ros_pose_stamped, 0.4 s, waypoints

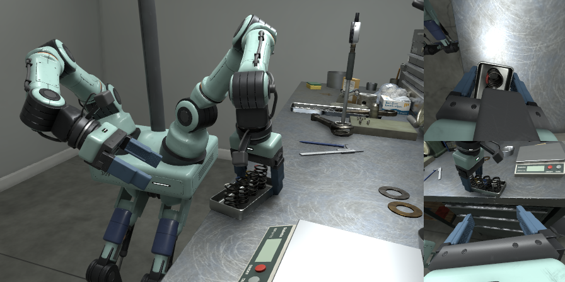R 387 251 67, -24 84 -48, 96 27 0, 94. L 248 444 19, -33 9 -94, 27 96 0, 75. Camera 946 559 337, -90 -29 -31, -32 95 4
right_pose: {position: {x: 0.3869, y: 0.2513, z: 0.0674}, orientation: {x: -0.519, y: -0.687, z: -0.306, w: 0.405}}
right_gripper: {position: 0.0937}
left_pose: {position: {x: 0.2482, y: 0.4440, z: 0.0187}, orientation: {x: -0.132, y: -0.976, z: -0.023, w: 0.173}}
left_gripper: {position: 0.0746}

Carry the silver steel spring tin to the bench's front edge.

right_pose: {position: {x: 0.3872, y: 0.2512, z: 0.0668}, orientation: {x: -0.519, y: -0.687, z: -0.306, w: 0.405}}
left_pose: {position: {x: 0.2464, y: 0.4299, z: 0.0177}, orientation: {x: 0.000, y: -0.985, z: 0.001, w: 0.175}}
left_gripper: {position: 0.0640}
